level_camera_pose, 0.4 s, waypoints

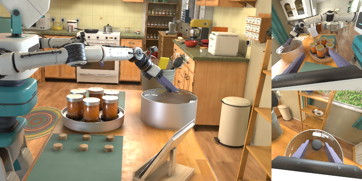R 188 394 1551, 70 64 30, 40 0 -92, 70. L -224 331 1732, 35 34 -87, -93 0 -38, 108. Camera 561, 1 26 97, 100 -5 0
R547598638570564530540500408070 L444583683535534413407500462108

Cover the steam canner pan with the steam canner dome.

R547598638571564530539500408030
